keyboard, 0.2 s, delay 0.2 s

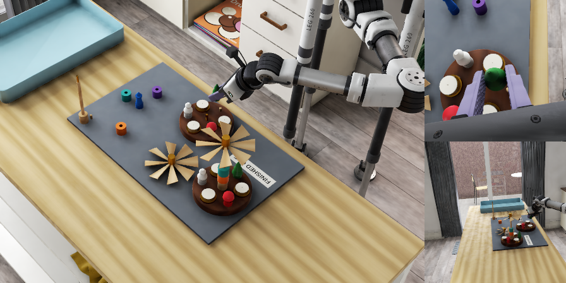R 56 1295 1368, -58 74 34, 51 1 86, 27. Base. Camera 1400, 2 74 67, 100 -3 0

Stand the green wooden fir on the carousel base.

> d1 f6 x5
